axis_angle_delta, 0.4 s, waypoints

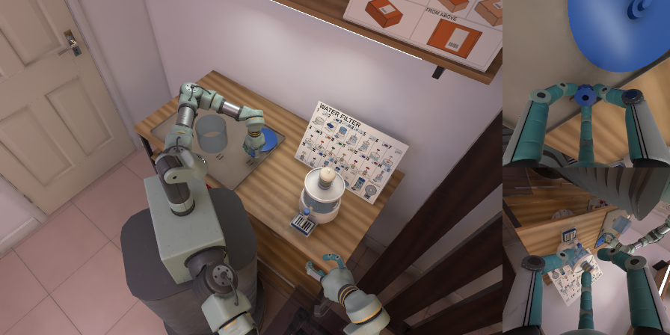R 355 -249 299, -1 77 -64, -1 64 77, 40, tips 0 -28 147, 24 14 147, -24 14 147. L 398 413 45, 0 0 -100, 94 34 0, 27, tips 0 20 146, 19 -11 146, -18 -10 146. Base. Camera 57 -494 1268, 20 55 -81, 94 -35 -2

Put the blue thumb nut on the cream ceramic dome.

right position: 0.0 0.0 0.0; rotation: 0.99 0.10 -0.05 0.1; gripper: 4.0; thumb: 0.0 -0.1 0.1; index: 0.0 0.0 0.0; middle: -0.1 0.0 0.0
left position: 3.6 -7.1 8.2; rotation: 0.01 0.03 1.00 11.6; gripper: 1.2; thumb: 0.0 -1.4 -0.7; index: -1.8 1.0 -0.9; middle: 1.7 0.9 -0.9
base: 0.0 0.0 0.0
